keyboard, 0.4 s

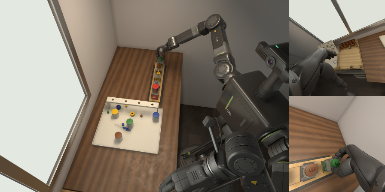R 130 1031 1184, 2 100 -2, -64 3 77, 25, tips 15 25 125, 24 65 126, 6 67 125, -10 40 65, -21 40 59. L 106 594 140, 0 100 0, 96 0 28, 96, tips 15 12 123, 21 -106 124, 4 -106 125, -13 -107 122, -28 -104 102. Base. Camera 1154, 0 79 61, 100 0 0

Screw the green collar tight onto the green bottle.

R> f1 w1 i1 e43 l1 x16 thumb 1 6 -2 index -1 -4 -1 middle 0 -4 -1 ring 0 0 -3 little 0 1 -3
